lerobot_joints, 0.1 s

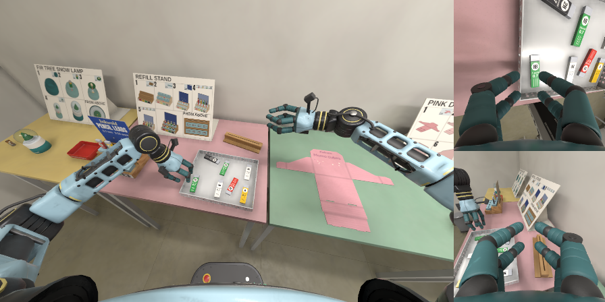R joints 59 64 -63 96 -39 37 -162, 575 -157 249, 43 86 -26, 90 -43 5, 16, tips 19 -16 131, 19 16 131, -19 16 132, -19 -16 131. L joints 36 49 -43 112 70 -88 128, 442 172 71, 4 -29 -96, -15 -95 28, 27, tips 19 22 131, 19 -22 131, -19 -22 131, -19 22 131. Torso joints 738. Base. Head 1 49. Camera 131 1 585, 65 1 -76, 1 -100 0
{"right_j1.pos": 58.8, "right_j2.pos": 64.1, "right_j3.pos": -62.9, "right_j4.pos": 96.4, "right_j5.pos": -38.6, "right_j6.pos": 37.1, "right_j7.pos": -162.3, "right_grip.pos": 14, "right_thumb_x.pos": 18.7, "right_thumb_y.pos": -16.2, "right_thumb_z.pos": 131.1, "right_index_x.pos": 18.6, "right_index_y.pos": 15.9, "right_index_z.pos": 131.0, "right_middle_x.pos": -18.6, "right_middle_y.pos": 16.4, "right_middle_z.pos": 131.6, "right_ring_x.pos": -18.6, "right_ring_y.pos": -16.2, "right_ring_z.pos": 130.8, "left_j1.pos": 35.9, "left_j2.pos": 49.2, "left_j3.pos": -42.5, "left_j4.pos": 111.9, "left_j5.pos": 70.3, "left_j6.pos": -88.5, "left_j7.pos": 127.9, "left_grip.pos": 25, "left_thumb_x.pos": 18.5, "left_thumb_y.pos": 21.7, "left_thumb_z.pos": 130.8, "left_index_x.pos": 18.6, "left_index_y.pos": -22.0, "left_index_z.pos": 130.9, "left_middle_x.pos": -18.6, "left_middle_y.pos": -22.3, "left_middle_z.pos": 130.7, "left_ring_x.pos": -18.6, "left_ring_y.pos": 22.0, "left_ring_z.pos": 131.0, "t1.pos": 737.9, "forward.pos": 0.0, "left.pos": 0.0, "turn_left.pos": 0.0, "pan.pos": 0.5, "tilt.pos": 49.3}

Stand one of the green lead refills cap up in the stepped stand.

{"right_j1.pos": 58.8, "right_j2.pos": 64.1, "right_j3.pos": -62.9, "right_j4.pos": 96.5, "right_j5.pos": -38.5, "right_j6.pos": 37.1, "right_j7.pos": -162.4, "right_grip.pos": 14, "right_thumb_x.pos": 18.7, "right_thumb_y.pos": -16.9, "right_thumb_z.pos": 131.1, "right_index_x.pos": 18.6, "right_index_y.pos": 16.7, "right_index_z.pos": 131.0, "right_middle_x.pos": -18.6, "right_middle_y.pos": 16.5, "right_middle_z.pos": 131.6, "right_ring_x.pos": -18.6, "right_ring_y.pos": -16.3, "right_ring_z.pos": 130.8, "left_j1.pos": 44.5, "left_j2.pos": 37.5, "left_j3.pos": -52.0, "left_j4.pos": 104.9, "left_j5.pos": 60.8, "left_j6.pos": -99.1, "left_j7.pos": 135.3, "left_grip.pos": 25, "left_thumb_x.pos": 18.5, "left_thumb_y.pos": 21.4, "left_thumb_z.pos": 130.8, "left_index_x.pos": 18.6, "left_index_y.pos": -21.5, "left_index_z.pos": 130.8, "left_middle_x.pos": -18.6, "left_middle_y.pos": -21.4, "left_middle_z.pos": 130.6, "left_ring_x.pos": -18.6, "left_ring_y.pos": 21.5, "left_ring_z.pos": 131.0, "t1.pos": 738.0, "forward.pos": -0.1, "left.pos": 0.0, "turn_left.pos": 0.0, "pan.pos": 0.6, "tilt.pos": 49.3}
